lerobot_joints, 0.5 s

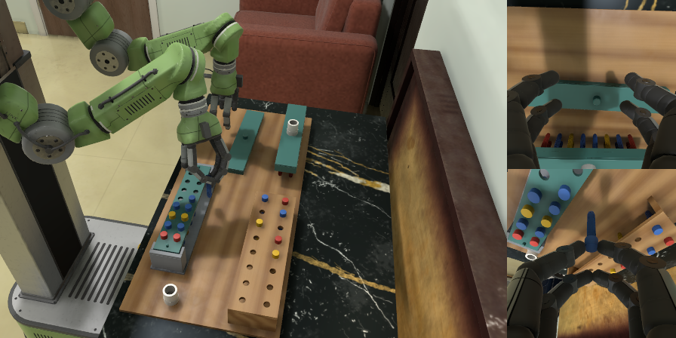R joints -31 -8 31 94 98 142 104, 466 -91 885, 28 -32 -90, 76 65 1, 11, tips 18 -13 147, 18 14 147, -18 8 144, -18 -6 144. L joints 4 -10 25 98 120 148 26, 426 223 823, 0 0 -100, 0 100 0, 71, tips 18 43 146, 18 -43 146, -18 -43 146, -18 43 146. Torso joints 724. Base. Camera 668 -792 1597, -11 72 -69, 98 18 4
{"right_j1.pos": -30.7, "right_j2.pos": -7.9, "right_j3.pos": 31.4, "right_j4.pos": 93.9, "right_j5.pos": 97.8, "right_j6.pos": 142.3, "right_j7.pos": 103.9, "right_grip.pos": 9, "right_thumb_x.pos": 18.4, "right_thumb_y.pos": -13.0, "right_thumb_z.pos": 146.8, "right_index_x.pos": 18.4, "right_index_y.pos": 13.8, "right_index_z.pos": 146.8, "right_middle_x.pos": -18.4, "right_middle_y.pos": 7.7, "right_middle_z.pos": 143.9, "right_ring_x.pos": -18.4, "right_ring_y.pos": -5.6, "right_ring_z.pos": 143.7, "left_j1.pos": 4.1, "left_j2.pos": -9.7, "left_j3.pos": 24.7, "left_j4.pos": 97.5, "left_j5.pos": 120.0, "left_j6.pos": 147.6, "left_j7.pos": 26.0, "left_grip.pos": 56, "left_thumb_x.pos": 18.4, "left_thumb_y.pos": 43.5, "left_thumb_z.pos": 146.2, "left_index_x.pos": 18.4, "left_index_y.pos": -43.1, "left_index_z.pos": 146.4, "left_middle_x.pos": -18.4, "left_middle_y.pos": -43.4, "left_middle_z.pos": 146.4, "left_ring_x.pos": -18.4, "left_ring_y.pos": 43.2, "left_ring_z.pos": 146.3, "t1.pos": 724.4, "forward.pos": 0.0, "left.pos": 0.0, "turn_left.pos": 0.0}

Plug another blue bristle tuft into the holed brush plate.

{"right_j1.pos": -37.0, "right_j2.pos": -19.5, "right_j3.pos": 33.1, "right_j4.pos": 102.9, "right_j5.pos": 93.0, "right_j6.pos": 147.6, "right_j7.pos": 105.7, "right_grip.pos": 0, "right_thumb_x.pos": 18.4, "right_thumb_y.pos": -4.9, "right_thumb_z.pos": 143.9, "right_index_x.pos": 18.4, "right_index_y.pos": 2.0, "right_index_z.pos": 142.9, "right_middle_x.pos": -18.4, "right_middle_y.pos": 4.7, "right_middle_z.pos": 142.5, "right_ring_x.pos": -18.4, "right_ring_y.pos": -2.6, "right_ring_z.pos": 142.7, "left_j1.pos": 4.1, "left_j2.pos": -9.5, "left_j3.pos": 24.5, "left_j4.pos": 97.3, "left_j5.pos": 120.1, "left_j6.pos": 147.5, "left_j7.pos": 26.1, "left_grip.pos": 56, "left_thumb_x.pos": 18.4, "left_thumb_y.pos": 44.3, "left_thumb_z.pos": 146.2, "left_index_x.pos": 18.4, "left_index_y.pos": -43.4, "left_index_z.pos": 146.4, "left_middle_x.pos": -18.4, "left_middle_y.pos": -44.2, "left_middle_z.pos": 146.4, "left_ring_x.pos": -18.4, "left_ring_y.pos": 43.5, "left_ring_z.pos": 146.3, "t1.pos": 724.4, "forward.pos": 0.1, "left.pos": 0.0, "turn_left.pos": 0.0}
